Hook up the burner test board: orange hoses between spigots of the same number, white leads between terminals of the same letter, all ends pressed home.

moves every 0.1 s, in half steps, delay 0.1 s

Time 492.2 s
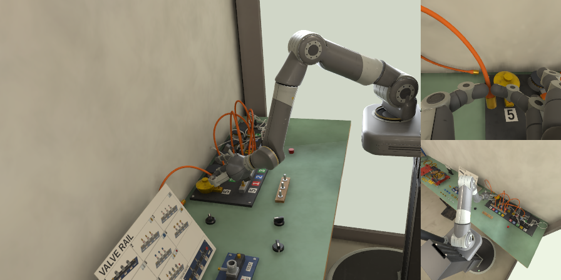C527 R475721604419547536541500591003t500484658i530594677m500510662r470594676e569598594

R514416493493492504500t500522485m500465471
R517414496493492504500t500525483m500462467
R517412496493492504500t500527480m500460462
R515410497494492506500
R515410497496492505500m500459462
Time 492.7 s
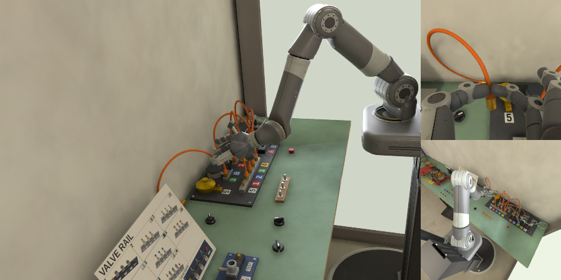C527 R480696602415545527533507594001t500485658i530595677m500509662r470595676e585580600

R517410496495492503500
R517410496493492504500
R518412498494492506500
R517412496494492506500
R517412496493492504500
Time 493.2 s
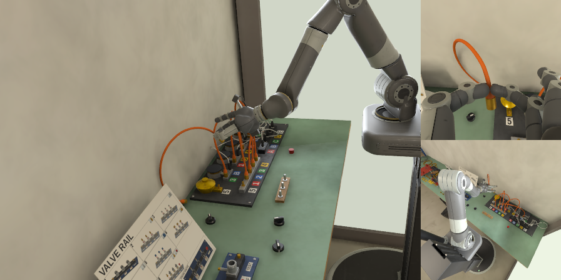C527 R485671600411542518525513596001t500485658i530595677m500509662r470595676e606565604

R517414496493492504500
R515420497496492505500
R513428498496492505500
R511436498495494503500
R509444499497496502500
